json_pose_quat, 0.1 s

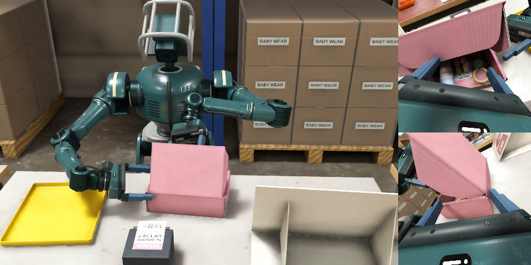R 549 -56 80, -16 97 -19, 97 12 -22, 110. L 483 58 139, 82 -17 -54, -42 -82 -38, 110. Base. Camera 1671 96 827, -89 1 -45, 2 100 -1
{"right": {"position": [0.549, -0.056, 0.080], "rotation": [0.529, -0.563, -0.527, -0.353], "gripper": 0.110}, "left": {"position": [0.483, 0.058, 0.139], "rotation": [0.063, -0.827, 0.292, -0.475], "gripper": 0.110}, "base": [0.000, 0.000, 0.000]}

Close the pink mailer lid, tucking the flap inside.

{"right": {"rotation": [0.529, -0.564, -0.527, -0.352]}, "left": {"position": [0.477, 0.060, 0.116], "rotation": [0.044, -0.839, 0.276, -0.467]}}
